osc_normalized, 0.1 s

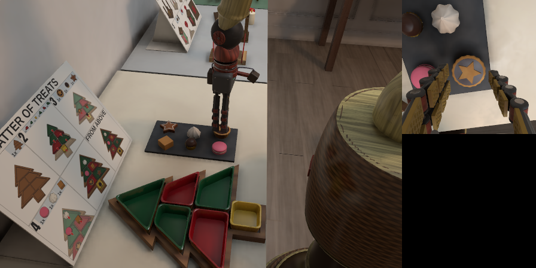R 483 -87 848, -1 0 -100, 14 -99 0, 57. Camera 226 685 1481, 30 -70 -65, -92 -40 1

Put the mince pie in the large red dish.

[-0.001, -0.001, -0.016, 0.000, 0.000, 0.000, 0.00]
